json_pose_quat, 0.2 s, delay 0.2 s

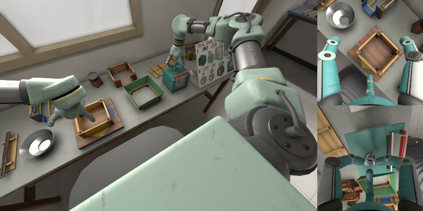R 565 -457 156, 0 -1 -100, -74 67 -1, 28, tips 0 -23 132, 19 11 132, -19 10 132. L 484 154 211, 44 34 -83, 89 -31 35, 142, tips 0 82 146, 71 -41 147, -71 -41 146. Base. Camera 88 -39 634, 47 -28 -84, -51 -86 0
{"right": {"position": [0.565, -0.457, 0.156], "rotation": [0.004, 0.406, -0.914, 0.006], "gripper": 0.028, "thumb": [0.000, -0.023, 0.132], "index": [0.019, 0.011, 0.132], "middle": [-0.019, 0.010, 0.132]}, "left": {"position": [0.484, 0.154, 0.211], "rotation": [0.001, 0.753, 0.589, 0.293], "gripper": 0.142, "thumb": [0.000, 0.082, 0.146], "index": [0.071, -0.041, 0.147], "middle": [-0.071, -0.041, 0.146]}, "base": [0.000, 0.000, 0.000]}

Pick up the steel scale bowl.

{"right": {"position": [0.565, -0.457, 0.165], "gripper": 0.085, "thumb": [0.000, -0.051, 0.146], "index": [0.045, 0.026, 0.147], "middle": [-0.045, 0.026, 0.147]}, "left": {"position": [0.507, 0.267, 0.174], "rotation": [0.017, 0.715, 0.678, 0.169], "index": [0.071, -0.042, 0.147], "middle": [-0.070, -0.041, 0.146]}}
